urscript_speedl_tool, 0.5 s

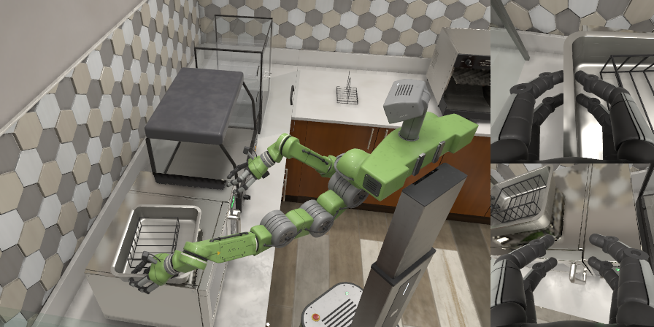R -46 1011 1069, -79 59 -17, -1 27 96, 46, tips 18 -31 146, 18 31 147, -18 31 147, -18 -31 147. L -339 1071 696, -78 61 11, 9 -5 99, 9, tips 19 10 147, 18 -14 146, -18 -15 146, -18 14 146. Camera 2323, 0 65 76, 100 0 0

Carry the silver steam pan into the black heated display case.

speedl(in_tool([0.001, -0.015, 0.012, 0.00, 0.00, 0.00]), a=5) # right
rq_move(162) # right
set_thumb([0.000, 0.000, 0.000]) # right
set_index([0.000, 0.000, 0.000]) # right
set_middle([0.000, 0.000, 0.000]) # right
set_ring([0.000, 0.000, 0.000]) # right
speedl(in_tool([-0.022, 0.030, -0.026, -0.11, -0.01, 0.08]), a=5) # left
rq_move(240) # left
set_thumb([0.000, 0.010, 0.000]) # left
set_index([0.000, 0.000, 0.001]) # left
set_middle([0.000, 0.011, 0.000]) # left
set_ring([0.000, 0.000, 0.000]) # left
